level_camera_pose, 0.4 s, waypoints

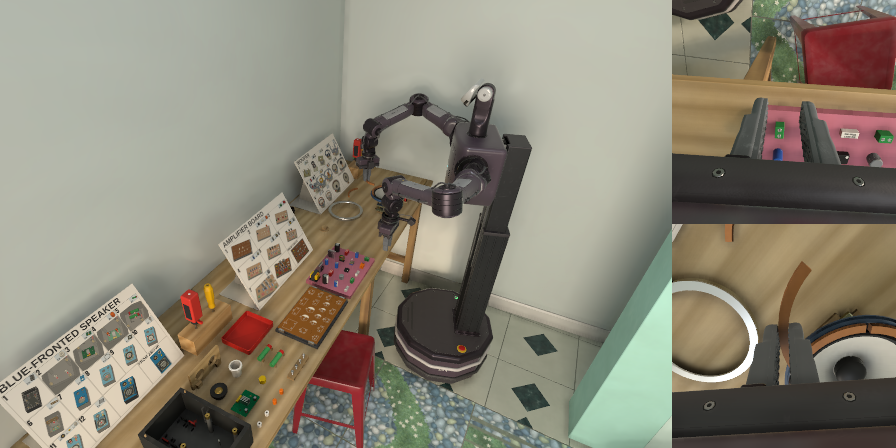R 187 1021 1915, -1 100 0, 93 1 36, 8. L 239 1034 1358, 0 100 0, -46 1 -89, 26. Base. Camera 1964, 2 57 82, 100 -3 0
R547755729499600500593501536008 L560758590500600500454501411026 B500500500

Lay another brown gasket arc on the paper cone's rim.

R558754708500600500569500572000
